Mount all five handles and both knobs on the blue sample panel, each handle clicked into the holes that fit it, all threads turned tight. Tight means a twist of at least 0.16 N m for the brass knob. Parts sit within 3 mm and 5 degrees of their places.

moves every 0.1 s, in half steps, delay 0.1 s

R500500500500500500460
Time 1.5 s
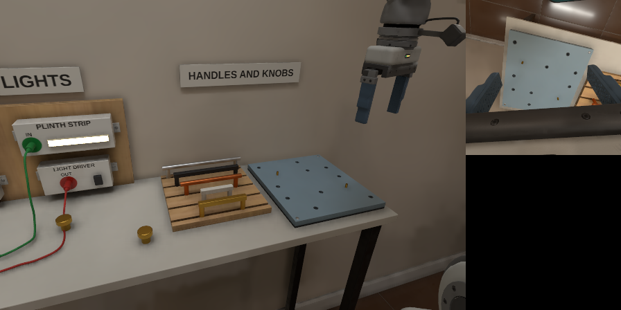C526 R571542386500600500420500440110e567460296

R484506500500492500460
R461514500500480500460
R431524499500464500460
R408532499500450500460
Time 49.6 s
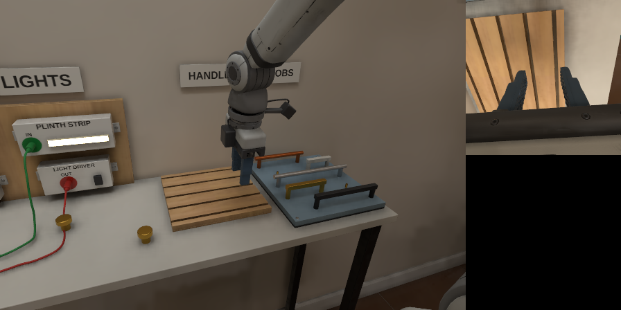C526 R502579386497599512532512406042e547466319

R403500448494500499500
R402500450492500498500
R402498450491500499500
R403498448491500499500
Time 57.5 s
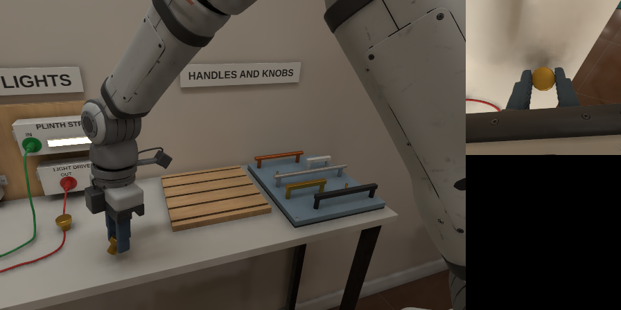C526 R448595351498600497569499428028e515479320

R504502516558500441500
R505506515552500447500
R506510510538500459500
R503512506525500473500
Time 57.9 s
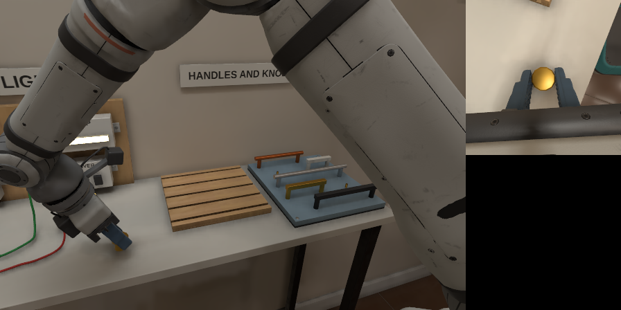C526 R449596355535587534569500428028e501487313

R502512504513500486500
R502510501
R500506500501500498500
R500504500500498500510
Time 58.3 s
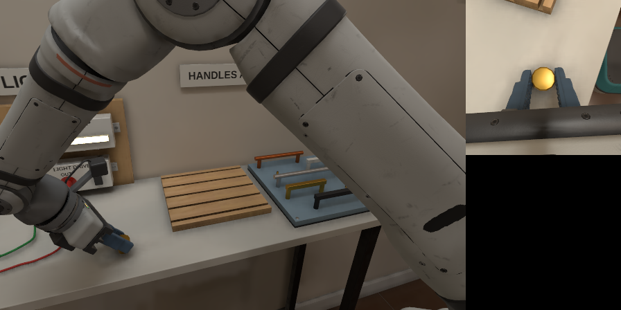C526 R449598355543581541569500427028e494493312

R501502498500498500503
R501500498500500500514
hold
R500500500
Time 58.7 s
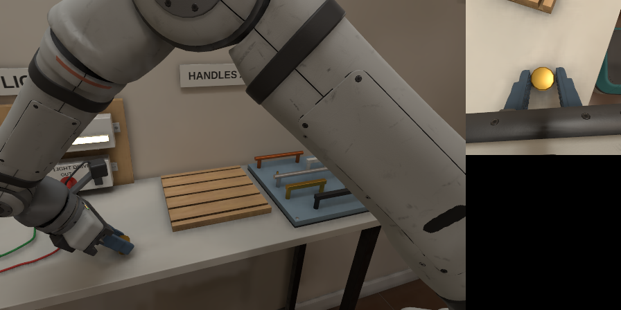C526 R449598355543580541569500428036e494494312

hold
hold
R500500500492500509500
R502502501482500519500
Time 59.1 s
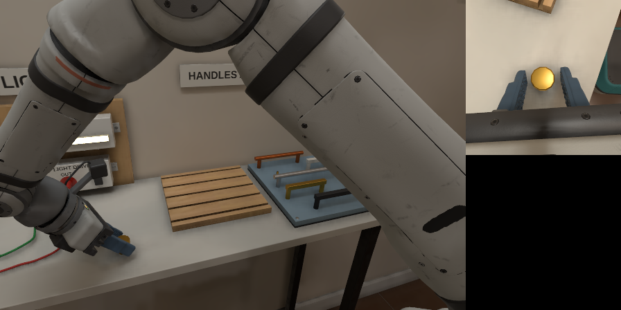C526 R449599355543581541569500428042e494494312

R503504502471500529500
R500506500465500535500
R496504495462500541500
R496502495462500541500
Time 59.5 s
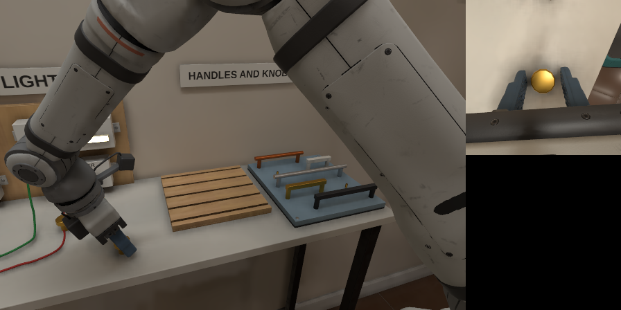C526 R449600355524595522569500428042e502487315

R497500498468500535500
R498500499475502527500
R498500499484502516500
hold
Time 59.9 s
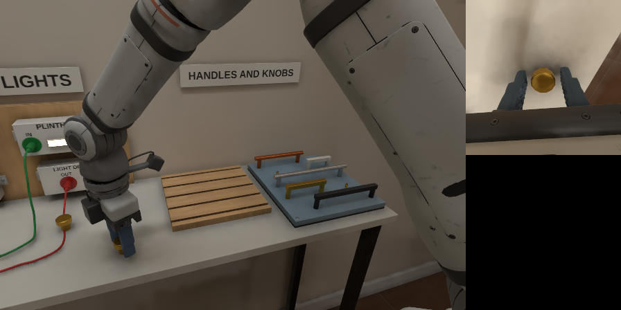C526 R448600354501600501569500427042e510482320

hold
hold
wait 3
R501502498
hold
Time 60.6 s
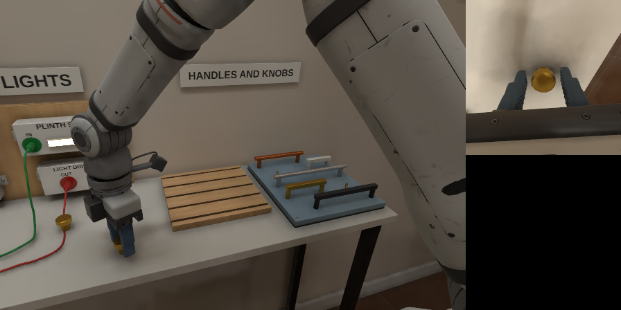C526 R448600355500600500569500427042e511482321

hold
hold
R500498500500500500479
hold
hold
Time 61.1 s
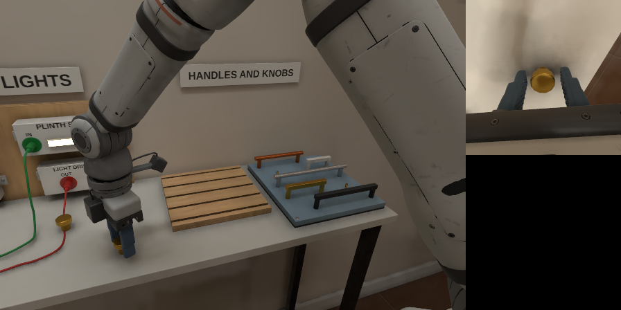C526 R448600354500600500569500427042e511482321

R500500500
hold
hold
R500500500500500500492
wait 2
R502476497
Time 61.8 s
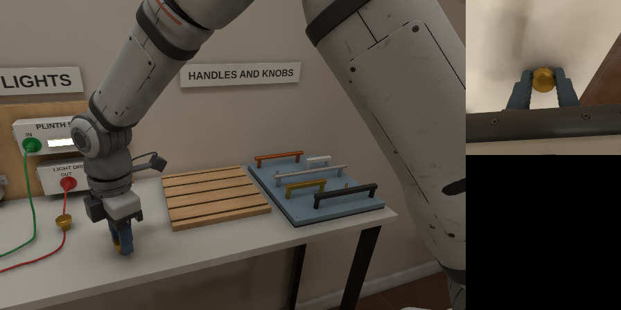C526 R448600354500600500569500427028e511482321

R504448493
R513414494500496500500
R525398501500492500500
R555412530500486500500
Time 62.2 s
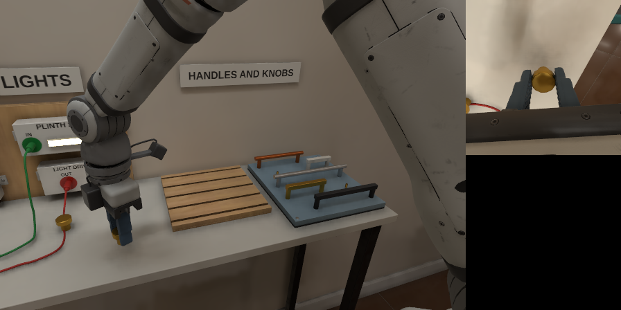C526 R449591353500600500570500428028e516478318

R581444559500478500500
R599476581500474500500
R600492586500472500500
R602500587501472498500
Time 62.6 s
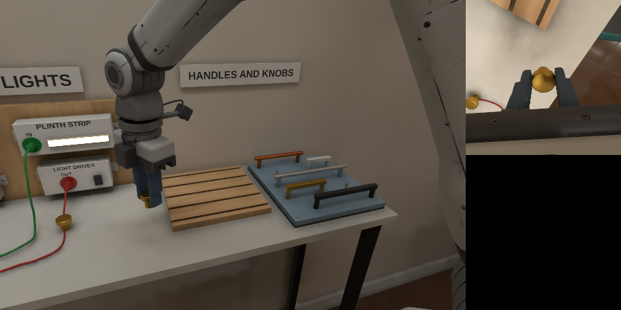C526 R464578364500600500579500439028e529471318

R601500589501472498500
R601500589501472498500
R601500589500470500500
R601500589500470500500
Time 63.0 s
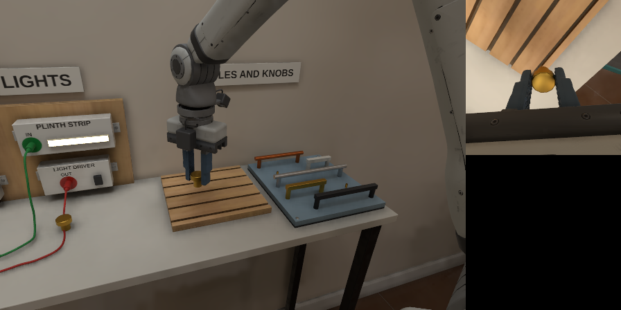C526 R485578382500600500590500455028e537470324

R601500589501472498500
R601500589503472499500
R601502589503472499500
R602500590501472498500
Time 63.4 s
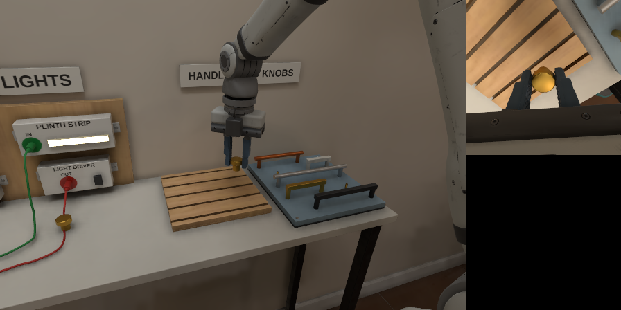C526 R505578400500600499597500475028e544471331

R601502589501472498500
R591510581500472500500
R580522570500476500500
R551534544501486498500
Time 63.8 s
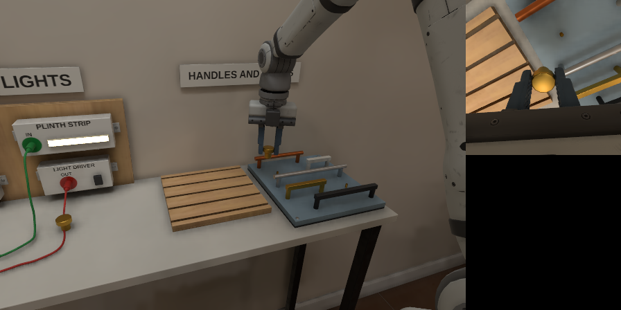C526 R525578418500600500600500495028e551475341

R523538520503494499500
R504526505
R500510500500500500500
hold
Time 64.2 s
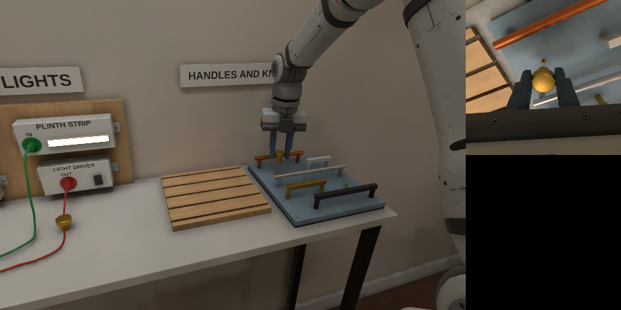C526 R532585424500600500600500502028e552478347

hold
hold
hold
R500512500
R501524498
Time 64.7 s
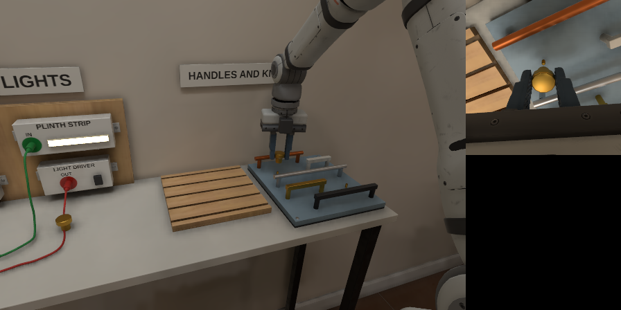C526 R532585424500600500600500502028e552478348

R501530498
R501526498
R500522500
R500520500
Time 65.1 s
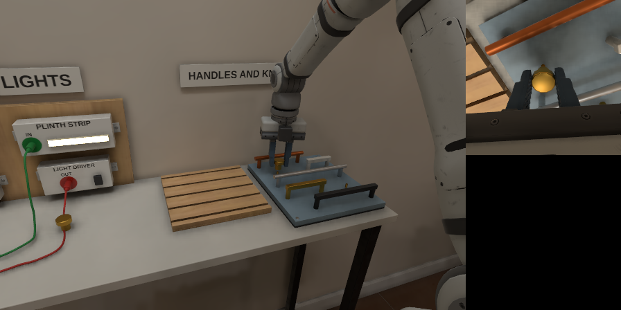C526 R532591424500600500600500501028e552480350

R500516500
R500512500
R500510500
hold
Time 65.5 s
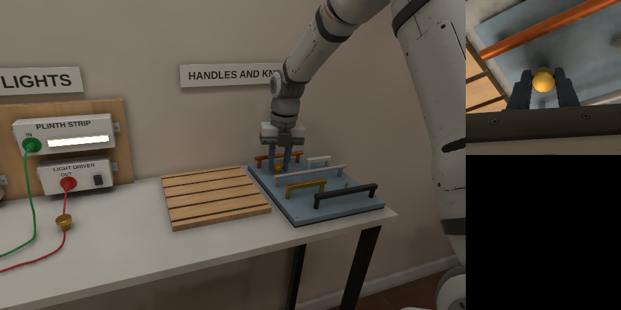C526 R532594424500600500600500501028e551481351

hold
R501504498500550500500
R501502498500600500500
R501502498500624500500
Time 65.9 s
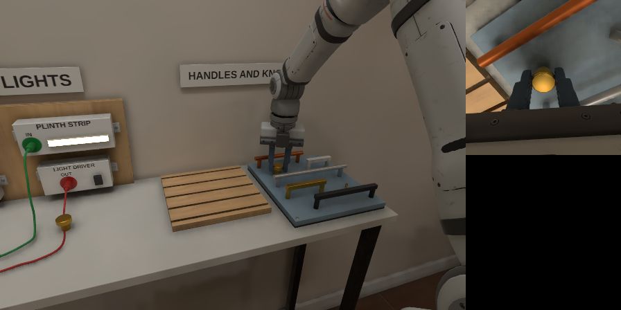C526 R532594424500600500598500479028e551482352

R501502498500626500500
R501502498500626500500
R501502498500626500500
R501502498500626500500
